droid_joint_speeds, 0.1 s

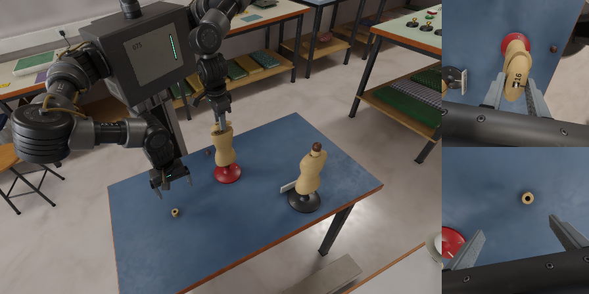R joints 98 32 -124 120 -61 -8 14, 429 -241 122, 0 0 -100, -35 -94 0, 104. L joints 118 -2 -113 104 -61 22 -95, 450 -1 284, 0 0 -100, -94 35 0, 33. Torso joints 768. Base. Camera 947 -413 809, -55 44 -71, 70 70 -11

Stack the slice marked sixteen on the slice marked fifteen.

[0.00, 0.00, 0.00, 0.00, 0.00, 0.00, 0.01, 0.06, -0.10, -0.01, -0.04, 0.04, 0.03, -0.13, 0.04, 0.76, 0.000, 0.000, 0.000, 0.00]
